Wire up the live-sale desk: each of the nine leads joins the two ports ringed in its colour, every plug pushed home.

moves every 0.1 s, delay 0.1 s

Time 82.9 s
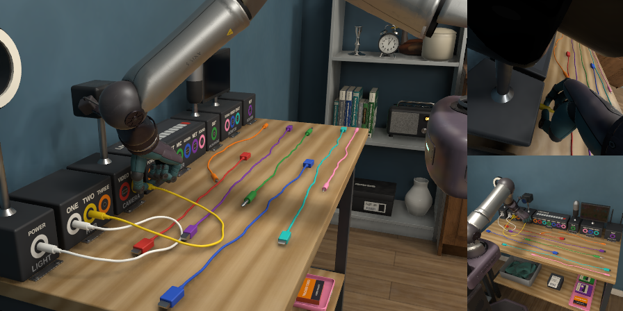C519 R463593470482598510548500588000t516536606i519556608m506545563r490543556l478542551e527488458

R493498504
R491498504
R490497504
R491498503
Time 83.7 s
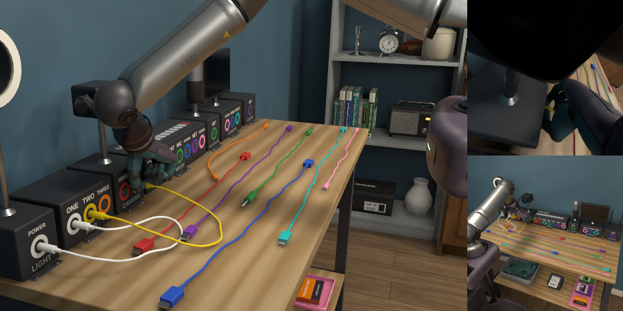C519 R461593471483598510549500587000t514537605i519556608m506545563r490543556l478542551e526489457

hold
hold
hold
hold
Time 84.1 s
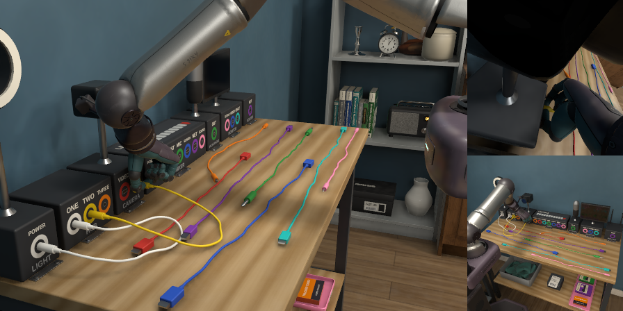C519 R461593471482598510548500588000t516536606i519556608m506545563r490543556l478542551e526488458

Rt502510494i502490494
R502499501t499500500i500499500
Rt500498500i499502500
Rt500496501i499504500
Rt501492500i499510499m500499503r500499502l500499501
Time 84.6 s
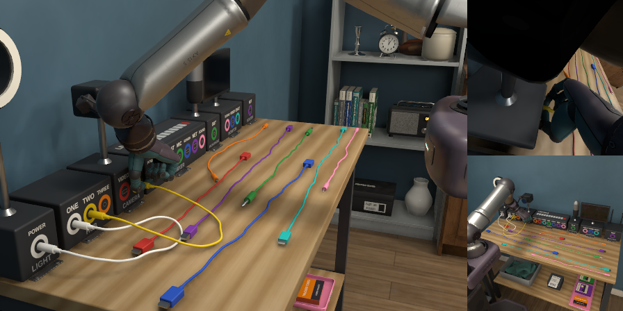C519 R461593471482598510548500588002t515534606i519558608m506545563r490543556l478542551e526488458

Rt501491500m500499507r500498505l501497503
Rt502496500i499505500m500498507r500499504l500499504
Rt501501500m500500506r500497504l500499503
R503497500500496500500m500500505r500498504l500501504
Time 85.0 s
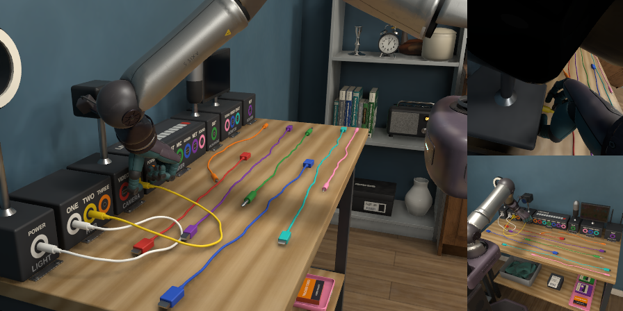C519 R461593471482598510548500587014t517526606i518566608m506543570r490542560l478540554e526488458

R506492499500488500500l501499504
R512485501500477500500r500500502l501499504
R518480505500467500500r500500502
R523479511500460500500
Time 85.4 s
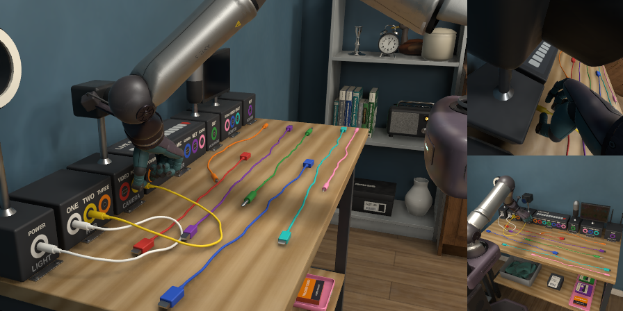C519 R463590471481598507534500594012t517528606i518566608m506543574r490540564l479539559e529484459

R525481517500456500500
R525486523500455500500r500501501
R524490527500454499500
R523494529500454499500
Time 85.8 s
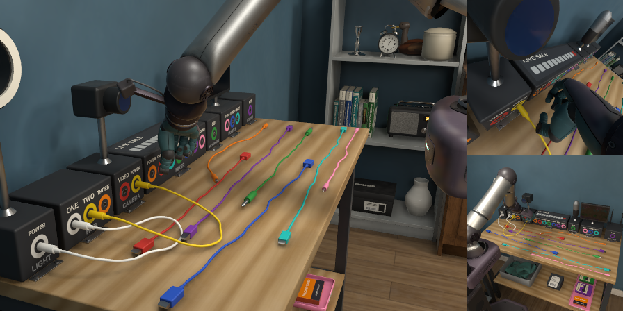C519 R471584477480598498484499599011t517529606i518566608m506543574r490540566l479539560e542469466

R523497530499454499500e545485531
R523499530499454500500e545494535
R522501531499455500500e545502538
R522503530500455500500e543509538
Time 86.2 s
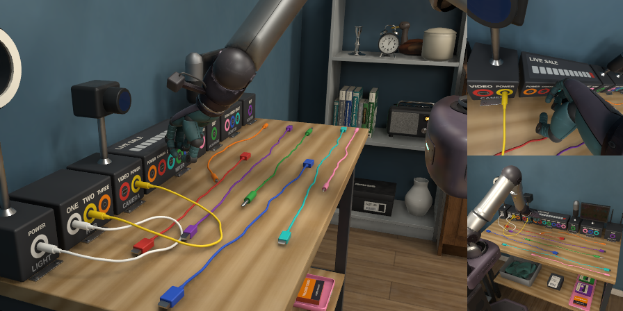C519 R478583486485598488436500577011t517529606i518566608m506543574r490540566l479539560e556463476

R521505530500454500500
R520506531500454501500
R520508531500454501500
R519511529500455501500
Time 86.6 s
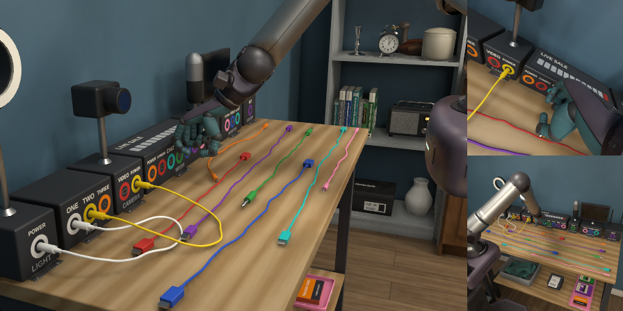C519 R485585496494598482406500534011t517529606i518566608m506543574r490540566l479539560e569466487

R518514527500456500500
R515516522500460500500
R512516515500467500500
R507513507499477500500
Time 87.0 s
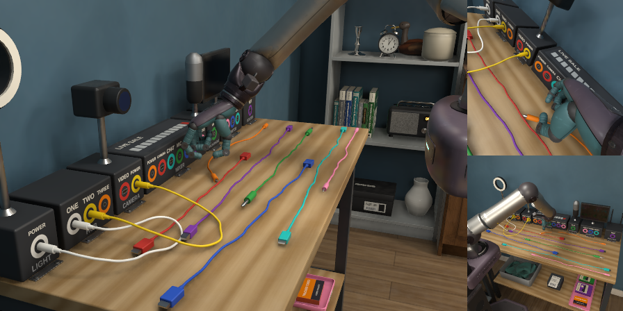C519 R491590505503598481401500485011t517528606i518566608m506543574r490540566l479539560e574477496

R504508502499487500500
hold
hold
hold
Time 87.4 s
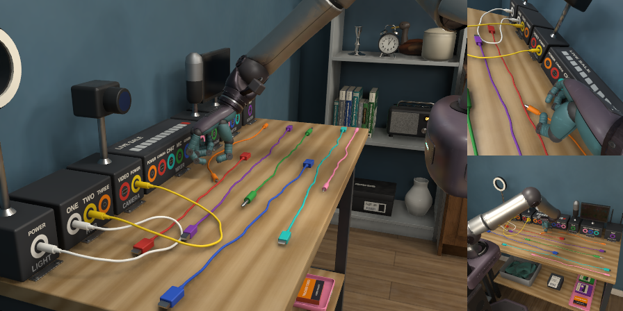C519 R492593506506598481405500469011t517528606i518566608m506543574r490540566l479539560e573483499

hold
hold
R500499499
R499499498
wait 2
R500499499
hold
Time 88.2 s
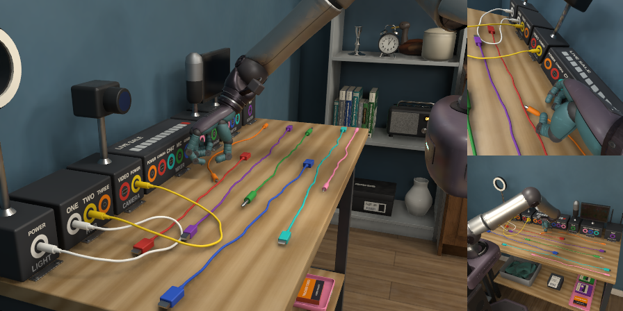C519 R492593506506598481405500469011t517528606i518566608m506543574r490540566l479539560e572484498

hold
R503506495501501500500t500502499i500498499
R505513492501503500500t501507498i501493497m500500498r500500498l500500498
R506519491t500503499i500497499m500501500r500500499l500500499
R505520493t501508497i501493497m500500498r500500498l500501498
R503518496500501500500t500497502i500502502m500500502r500500501l500500501
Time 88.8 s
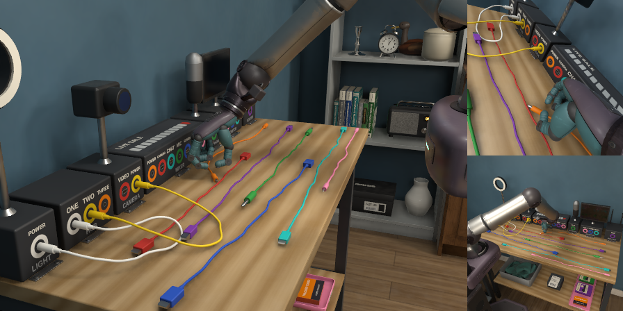C519 R493596504505598482404500472005t518533605i518562606m506544573r490540565l479539558e573485499

R501513498
R501508499i499504502m500500502
hold
hold
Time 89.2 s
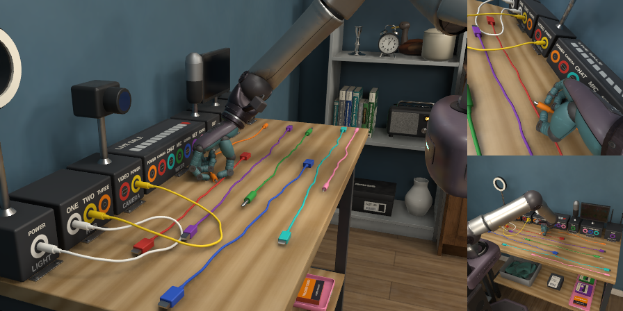C519 R493602504505598481404500472007t518531606i518563608m506543574r490540566l478539559e572488500

Rt499504501i500495500
hold
Ri501495500
Ri501495500
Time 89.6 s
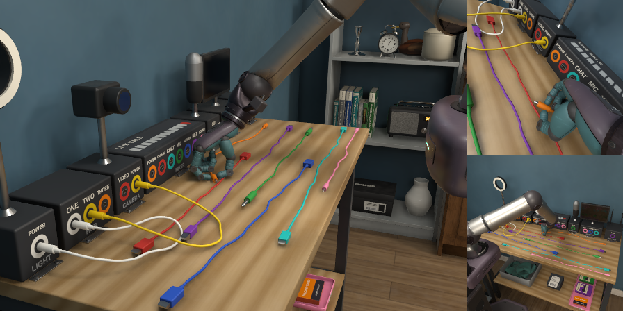C519 R493602504505598482404500472003t518533606i518560608m506543574r490540566l478539559e572488500

Ri501495500
Rt500502498i500497498
Rt501511494i502489493m500500497r500500498l500501498
Rt502519490i503483489r500500497l501500497
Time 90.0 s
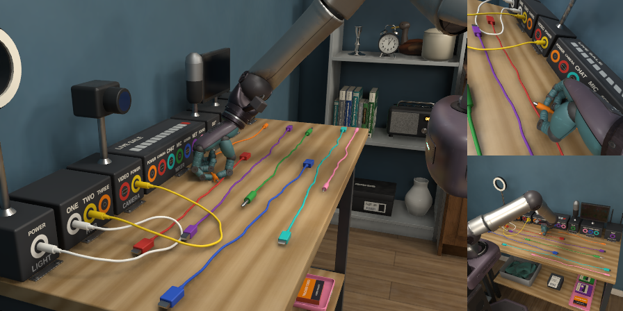C519 R493602504505598482404500472002t518534606i519557607m506543574r490540566l478539559e572488500

Rt502520489i504482488m500500497l501501497
Rm500500497r500500497l501501498
Rm500500497r500500497l500500498
R500500499m500500497l500500498
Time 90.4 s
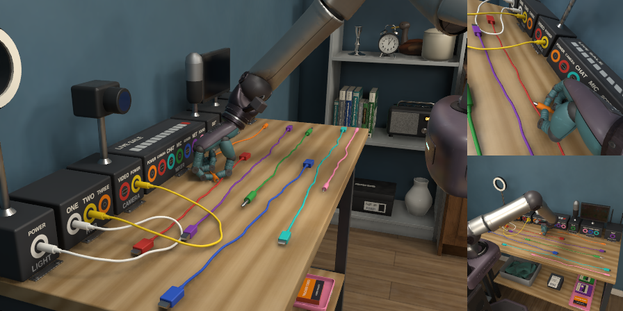C519 R493602504505598482404500472000t518536605i519555607m506544570r490540562l479540556e572488500

Rt503519489i504482488m500500497r500500497l500500498
R500499499
Rm500500497r500501497l500501498
R500497499
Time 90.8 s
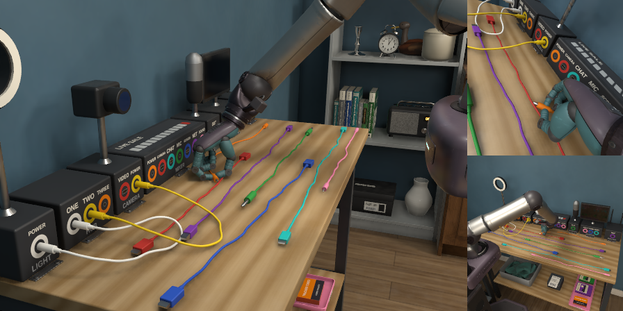C519 R493602504505598482404500472000t518536605i519555607m506544567r490540559l479540553e572488500

R500495499t502520489m500500497l500501498
R500492499t502518490i504483489m500501498r499501499
R501488498501501500500t502514493i503487492m500501498r499501498l500501498
R501482495501508499500t501509496i502490495m500501498
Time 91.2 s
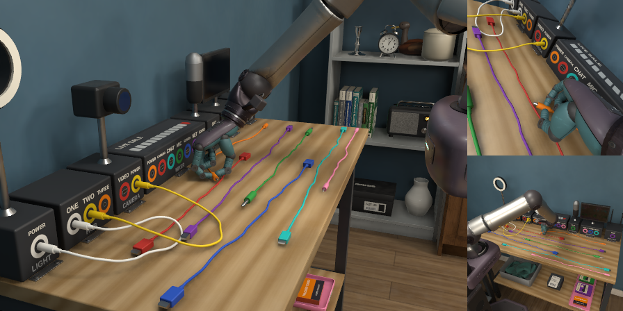C519 R493600503505598482404500472000t517536606i519556608m506544563r490541557l478541551e572487500

R501477490501516497500i502491495m500501499r500501499
R502475477501526494500r500502500
R503476462500534492500
R502481450500539491500t502512494i502488493l500500501
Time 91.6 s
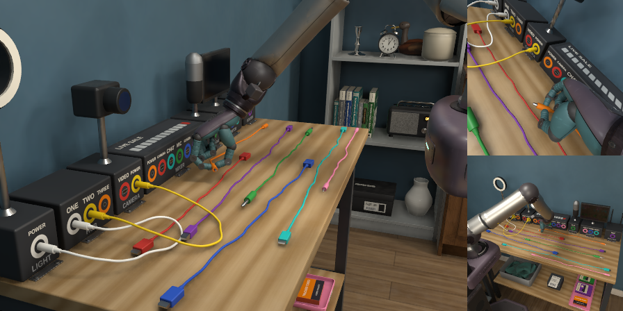C519 R493594501506598482401503487000t517535606i519556608m506545562r490542555l478542550e573478496

R500486445499542491500t502514493i502487492
R496492446498541491500t502516491i503485490
R492495449498540491500t503518489i504483488
R490497454497536493500t503520488i504481487
